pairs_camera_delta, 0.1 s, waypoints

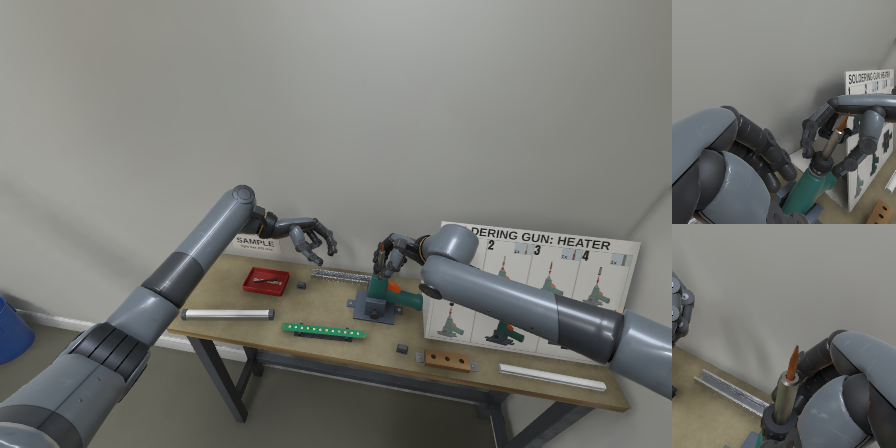R 110 104 730, -46 69 56, 1 -63 78, 32, tips 16 22 123, 26 71 125, 6 71 124, -13 40 66. L -27 71 709, 63 77 -4, -64 49 -59, 28, tips 17 -25 124, 25 -69 125, 6 -69 125, -13 -40 66. Base. Camera 708, 0 -78 -63

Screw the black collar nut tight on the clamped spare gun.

R: position x=+0 y=-2 z=+0 rotation rx=+0.1 ry=-4.3 rz=-3.2 grip=-11 thumb thumb_x=+0 thumb_y=+6 thumb_z=+0 index index_x=+0 index_y=-7 index_z=+0 middle middle_x=+0 middle_y=-7 middle_z=+0 ring ring_x=+0 ring_y=+0 ring_z=-1 | L: position x=-1 y=+0 z=+0 grip=-1 thumb thumb_x=+0 thumb_y=+0 thumb_z=+0 index index_x=+0 index_y=+0 index_z=+0 middle middle_x=+0 middle_y=+0 middle_z=+0 ring ring_x=+0 ring_y=+0 ring_z=+0 | base forward=+0 left=+0 turn_left=+0.0
